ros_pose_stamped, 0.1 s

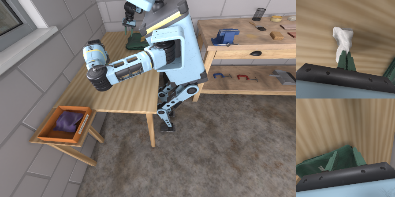R 408 -327 991, 25 1 -97, 97 1 25, 44. L 498 88 922, 6 -23 -97, 0 -97 23, 3. Base. Camera 49 820 1481, 14 -62 -77, -99 -12 -8
right_pose: {position: {x: 0.4078, y: -0.3271, z: 0.9908}, orientation: {x: 0.699, y: 0.704, z: 0.094, w: 0.088}}
right_gripper: {position: 0.0445}
left_pose: {position: {x: 0.4978, y: 0.0878, z: 0.9222}, orientation: {x: 0.993, y: 0.002, z: 0.028, w: 0.118}}
left_gripper: {position: 0.0033}
base: {forward: 0.0000, left: 0.0000, turn_left: 0.000}

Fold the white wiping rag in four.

right_pose: {position: {x: 0.4077, y: -0.3269, z: 0.9909}, orientation: {x: 0.698, y: 0.704, z: 0.093, w: 0.087}}
right_gripper: {position: 0.0450}
left_pose: {position: {x: 0.4985, y: 0.1083, z: 0.9015}, orientation: {x: 0.988, y: 0.004, z: 0.025, w: 0.153}}
left_gripper: {position: 0.0000}
base: {forward: 0.0000, left: 0.0001, turn_left: 0.000}
